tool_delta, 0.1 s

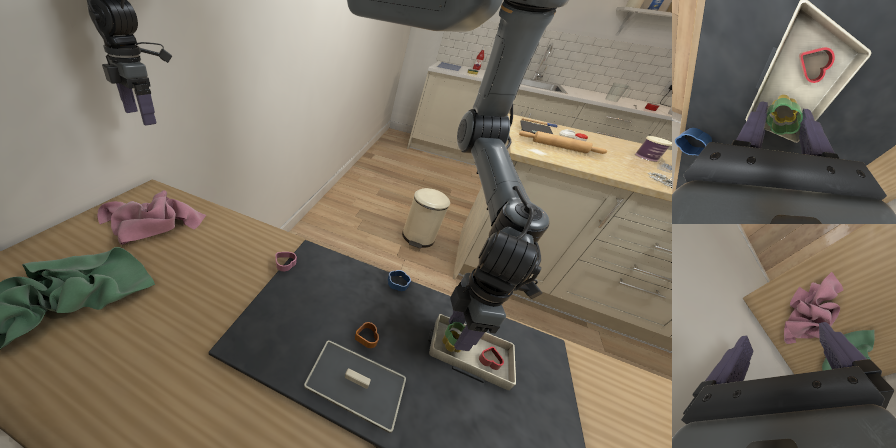R -469 308 795, 0 100 0, 76 0 -65, 94. L 313 514 360, 0 100 0, -9 0 -100, 46. Base. Camera 570, 7 60 80, 99 -12 0

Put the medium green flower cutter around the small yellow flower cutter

R500500500 L500500502500500501490 B500500500
